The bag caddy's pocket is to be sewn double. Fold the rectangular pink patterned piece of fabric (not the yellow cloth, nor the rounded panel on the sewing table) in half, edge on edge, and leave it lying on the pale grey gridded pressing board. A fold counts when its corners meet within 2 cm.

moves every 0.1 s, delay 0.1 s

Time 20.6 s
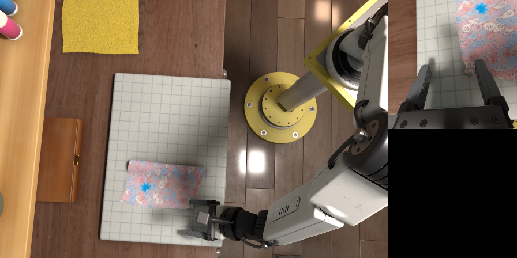C584 R500707222422563504508504600060

R518468516503500499500
R520474518503499498500
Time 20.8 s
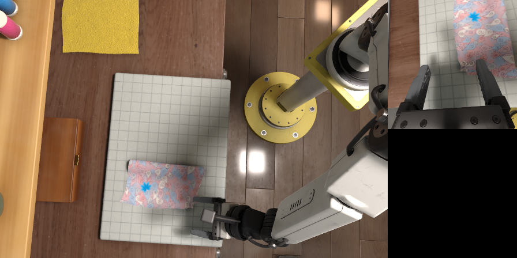C584 R503699225423563505509503600060

R513485512
R505496505501500499500
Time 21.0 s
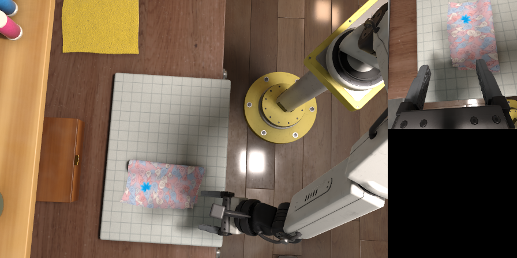C584 R506695228423564506508501600060

hold
hold
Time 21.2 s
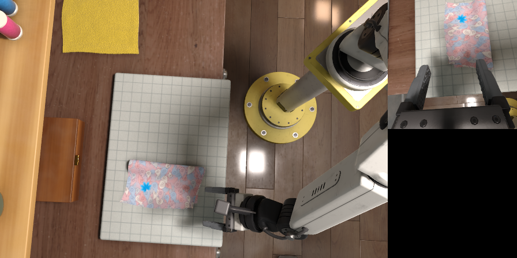C584 R508694229424565506508500600060

R496501502
R491504508500501501500
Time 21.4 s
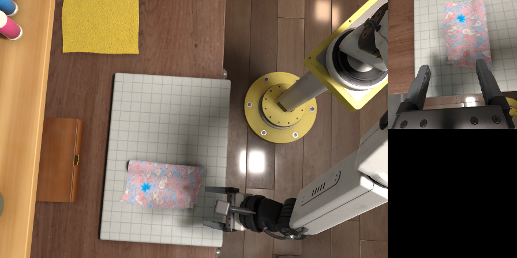C584 R508694229424565506508500600060

R481511521500503501500
R471517534501505501500
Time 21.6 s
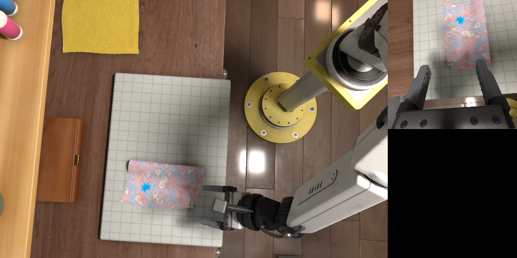C584 R505695232423564507509500600060

R467522539501505501500
R468526538501504501500
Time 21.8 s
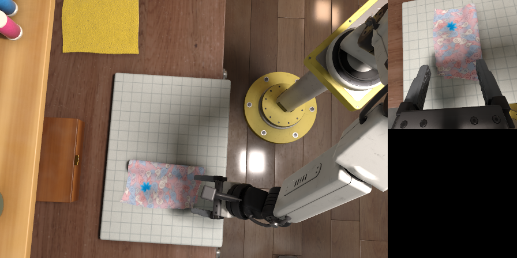C584 R500698238423564510512500599060

R472532535500502500500
R476535530499501499500
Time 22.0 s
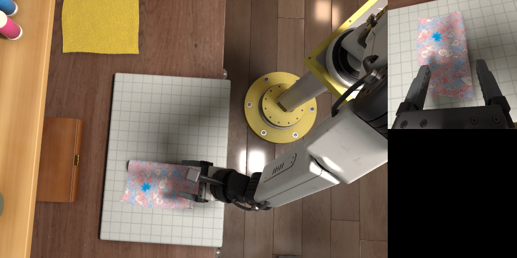C584 R493704246423563512515499599060

R484527520499500499500
R493516511
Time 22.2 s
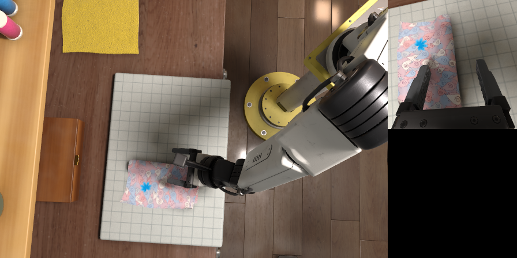C584 R488711253424564513516500599060

R498511505
R500511504
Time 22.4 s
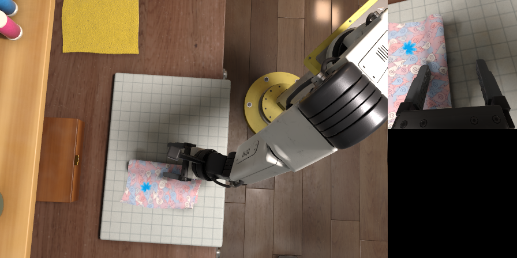C584 R486715255424564512516500599060

R501509503
R501506504
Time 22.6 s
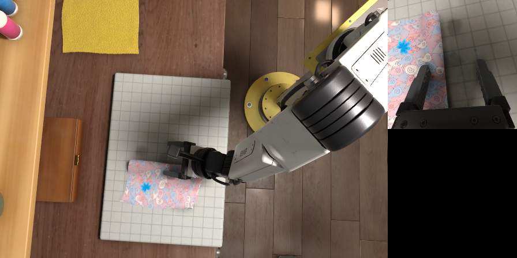C584 R486717256424564512516500599060

R501503505
R501501507
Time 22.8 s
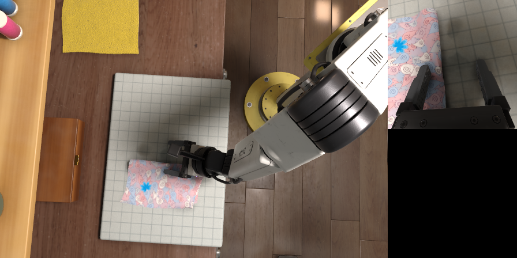C584 R486719257424564512516500599060

R501500508
R501500507
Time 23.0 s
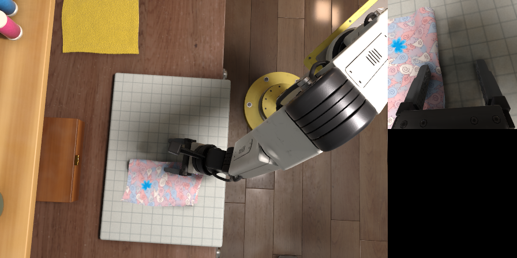C584 R486719259424564512516500599060

R501500505
hold
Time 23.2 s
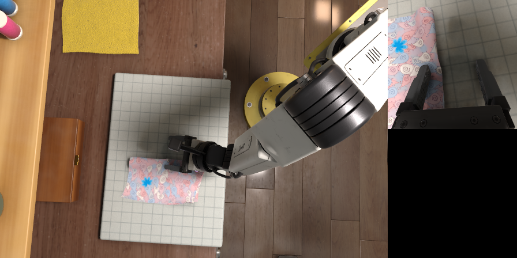C584 R486719260424564512516500599060

hold
hold
